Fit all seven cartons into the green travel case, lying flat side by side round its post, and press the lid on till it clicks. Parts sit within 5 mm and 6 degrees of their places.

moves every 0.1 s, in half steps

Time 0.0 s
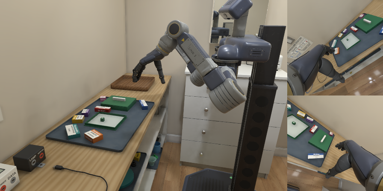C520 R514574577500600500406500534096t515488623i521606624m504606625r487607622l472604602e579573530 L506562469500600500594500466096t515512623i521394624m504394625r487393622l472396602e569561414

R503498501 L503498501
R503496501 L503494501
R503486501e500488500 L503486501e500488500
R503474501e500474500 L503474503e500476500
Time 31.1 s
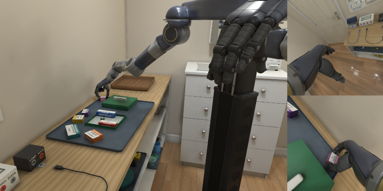C520 R429629600500600500400500495035t515520625i524569626m506570626r490540566l478539559e489563539 L540522339500600500589500546096t515512623i521394624m504394625r487393622l472396602e624521348

Rt499500500i500499500m500495500
Rt500505499i500498499m500499499
Rt501510498i499496498m500498498r500500498l501500498
R503496501t501513497i499495498m500497498r500500497
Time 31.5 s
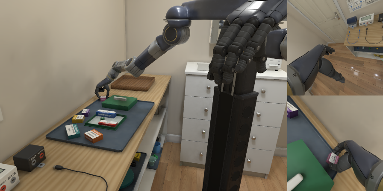C520 R429629600500600500400500494033t515521624i524568625m506569625r490540565l479539558e489563539 L540522339500600500589500546096t515512623i521394624m504394625r488393622l472396602e624521348

R502486499i499494499m500495499r500500497l501501497
R501474497t501511498m500495499r500500497
R505456490500502500500r500500497l501500498
R508442476500506500500r500500497l500500498
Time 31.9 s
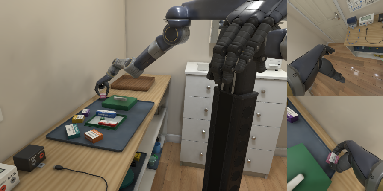C520 R429622599500600500400500496032t515522624i523569626m506569625r490540561l479540555e488563536 L540522339500600500589500546096t515512623i521394624m504394625r488393622l472396602e624521348

R514442447500508500500e487524428
R520452422498510501500r500501497l500500498e497536409
R524472405498510501500e515546400
R525490398499510498500r500501497l500501498e533550400
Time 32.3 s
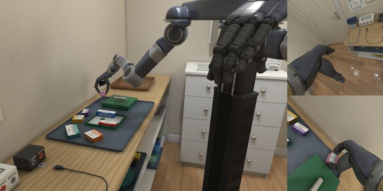C520 R433614582499600500400499503032t515522624i523569626m506569625r490541558l479540553e488571518 L540523339500600500589500546096t515512623i521394624m504394625r487393622l472396602e624521348

R526498394499510498500e548548402
R528500393498512501500e562546410
R529500395498512501500r500501499l500501499e576542420
R527502396497510499500
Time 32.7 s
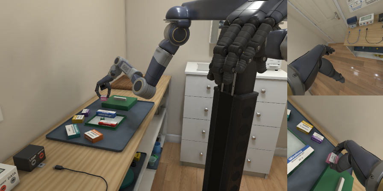C520 R439613558499600500401499512032t515522624i523568626m506569625r490542557l478541551e501581497 L540522339500600500589500546096t515512623i521394624m504394625r488393622l472396602e624521348

R527502396497510499500
R527502396499510498500r499501499
R527500396500510500500
R526500394498510501500e631530546
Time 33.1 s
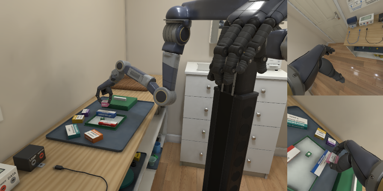C520 R444614535500600501402499520032t515522624i523568626m506569625r490543556l478542551e526589491 L540523339500600500589500546096t515512623i521394624m504394625r488393622l472396602e624521348

R525502396497510499500e620520591
R524508401497510499500e591504611
R520522418497512499500e558494596
R514530437498512501500e529492566
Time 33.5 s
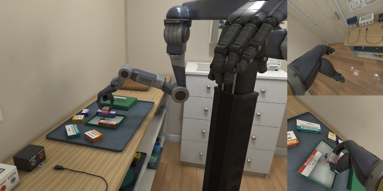C520 R449616516500600501404500527032t515522624i523568626m506569625r490543556l478542551e547591512 L541522339500600500589500546096t515512623i521394624m504394625r487393622l472396602e623521348

R508528465498508501500e514496536
R504520488497504499500
R503512497497502499500
hold
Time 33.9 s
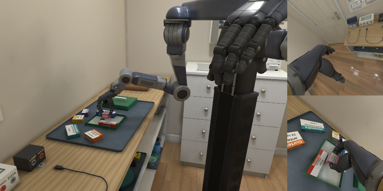C520 R449620512500600500405500530032t515522624i523568626m506569625r490543556l478542551e549590517 L540523339500600500589500546096t515512623i521394624m504394625r487393622l472396602e623521348

hold
hold
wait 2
R501504502
R500510504500502500500
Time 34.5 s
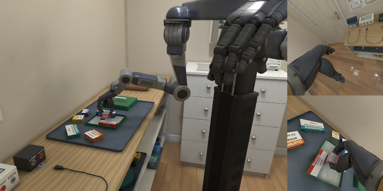C520 R449621512500600500405500530032t515522624i523568626m506569625r490543556l478542551e549590518 L540523339500600500589500546096t515512623i521394624m504394625r488393622l472396602e623521348

R500516504
R501516502
R500512500
R498506501
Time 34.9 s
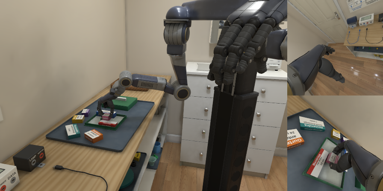C520 R449624513500600500405500531032t515522624i523568626m506569625r490543556l478542551e550590519 L540523339500600500589500546096t515512623i521394624m504394625r488393622l472396602e623521348

R498510501
R500514500
R499512498
R497508499
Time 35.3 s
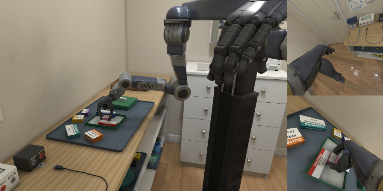C520 R449626512500600500405500531032t515522624i523568626m506569625r490543556l478542551e550590519 L540523339500600500589500546096t515512623i521394624m504394625r487393622l472396602e623521348

R497504499
hold
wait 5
R501500504
hold
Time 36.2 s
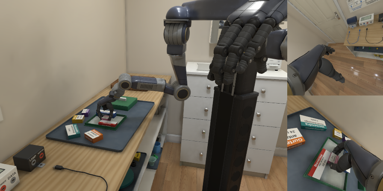C520 R448627512500600500405500531032t515522624i523568626m506569625r490543556l478542551e549590518 L540523339500600500589500546096t515512623i521394624m504394625r487393622l472396602e623521348

hold
hold
Rt501505499i500497499m500497499
Rt500501500i500499500m500499500
Rt500499500i500502500m500502500
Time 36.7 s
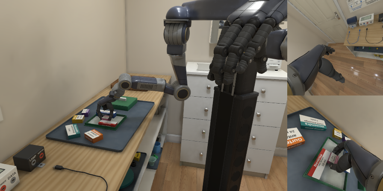C520 R448627512500600500405500531034t515520624i524569626m506569625r490543556l478542551e549590518 L540523339500600500589500546096t515512623i521394624m504394625r487393622l472396602e623521348

R500496500t500498500i500503500m500503500
R500488494501492502500t500497500i500504500m500504500
R497480486501480502500t500492500i500509500m500509500r500499502l500499501
R496466474500472500500t500485500i500516500m500516500r501497503l500500503
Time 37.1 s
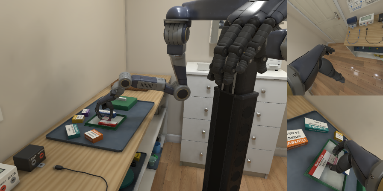C520 R448624510499600501402499522047t515515624i524577626m506577626r490542557l478541552e549590518 L540523339500600500589500546096t515512623i521394624m504394625r487393622l472396602e623521348

R493456460500466500500t500482500i500520500m500519500r500498506l500499503
R490470452500464500500t500488500r500499504l501498506
R489488449498462501500r500500503
R491498448499462498500r500500502l500500503
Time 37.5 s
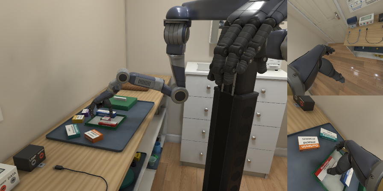C520 R445618499499600500400499494079t515500624i524594626m507593626r490540562l478539558e545592511 L540523339500600500589500546096t515512623i521394624m504394625r488393622l472396602e623521348

R491500448500464500500r500500502l500500502
R491500448500464500500r500500502
R491502448500462500500r500500502l501500501
R489500449498462501500r500500502
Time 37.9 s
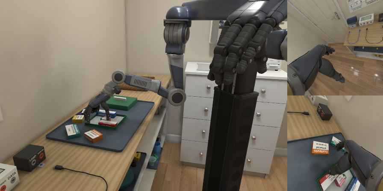C520 R443619487500600500406500467079t515500624i524594626m507593626r490540565l478539559e541592502 L540523339500600500589500546096t515512623i521394624m504394625r487393622l472396602e623521348

R489500449498464501500
R491500448500464500500e469492447
R492504450500464500500e468490450
R493510458500462500500e471490464
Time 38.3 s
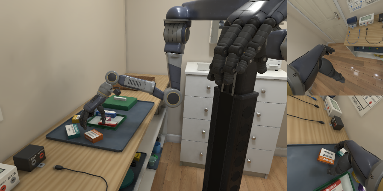C520 R441619475500600500418500442079t515500624i524594626m507593626r490540566l479539559e534590491 L540523339500600500589500546096t515512623i521394624m504394625r487393622l472396602e623521348

R494516472500464500500
R497516486500474500500
R499512496498486501500
R500504500498494501500
